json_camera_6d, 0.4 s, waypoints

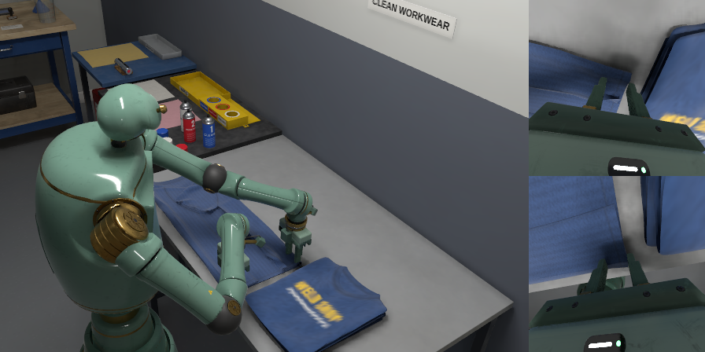R -94 317 1619, -3 83 55, 55 47 -69, 36. L 93 254 1725, -3 83 55, 55 47 -68, 36. Base. Camera 1194, 3 -84 -55
{"right": {"position": [-0.094, 0.317, 1.619], "rotation": [0.834, -0.283, 0.473, 0.550, 0.474, -0.687], "gripper": 0.036}, "left": {"position": [0.093, 0.254, 1.725], "rotation": [0.832, -0.285, 0.476, 0.554, 0.474, -0.684], "gripper": 0.036}, "base": [0.000, 0.000, 0.000]}

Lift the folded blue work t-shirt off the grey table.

{"right": {"position": [-0.094, 0.317, 1.620], "rotation": [0.834, -0.284, 0.473, 0.550, 0.474, -0.687], "gripper": 0.036}, "left": {"position": [0.094, 0.256, 1.726], "rotation": [0.832, -0.288, 0.474, 0.554, 0.468, -0.688], "gripper": 0.036}, "base": [0.000, 0.000, 0.000]}
